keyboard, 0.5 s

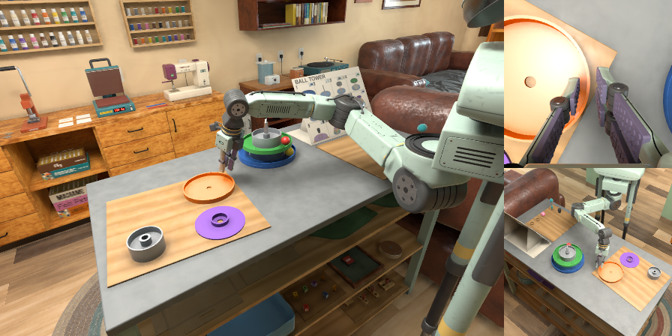R -122 463 861, -25 95 20, 60 -1 80, 20. Base. Camera 521, -3 48 87, 100 6 0

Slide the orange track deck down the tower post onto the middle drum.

> f5 s1
